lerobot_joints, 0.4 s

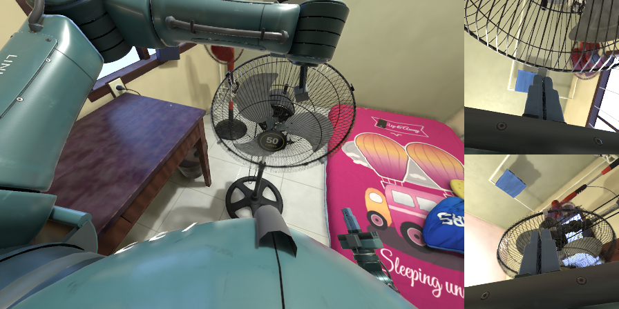R joints -13 34 -17 64 19 57 -47, 415 -362 660, 95 26 19, 4 50 -87, 3. L joints 112 9 -95 97 40 -83 91, 572 -49 1128, 95 -5 -32, 5 100 0, 1. Torso joints 321. Base. Head 11 49. Camera 106 16 1246, 65 13 -75, 20 -98 0
{"right_j1.pos": -12.6, "right_j2.pos": 34.0, "right_j3.pos": -17.4, "right_j4.pos": 64.1, "right_j5.pos": 18.8, "right_j6.pos": 56.7, "right_j7.pos": -47.1, "right_grip.pos": 2, "left_j1.pos": 111.7, "left_j2.pos": 9.2, "left_j3.pos": -95.1, "left_j4.pos": 97.3, "left_j5.pos": 39.6, "left_j6.pos": -82.5, "left_j7.pos": 91.4, "left_grip.pos": 1, "t1.pos": 320.9, "forward.pos": 0.0, "left.pos": 0.0, "turn_left.pos": 0.0, "pan.pos": 11.5, "tilt.pos": 48.7}

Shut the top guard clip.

{"right_j1.pos": -12.5, "right_j2.pos": 34.0, "right_j3.pos": -17.4, "right_j4.pos": 64.0, "right_j5.pos": 18.7, "right_j6.pos": 56.7, "right_j7.pos": -47.1, "right_grip.pos": 6, "left_j1.pos": 111.5, "left_j2.pos": 8.3, "left_j3.pos": -95.8, "left_j4.pos": 91.5, "left_j5.pos": 39.8, "left_j6.pos": -78.4, "left_j7.pos": 88.9, "left_grip.pos": 5, "t1.pos": 321.1, "forward.pos": 0.0, "left.pos": 0.2, "turn_left.pos": 0.0, "pan.pos": 11.5, "tilt.pos": 48.5}
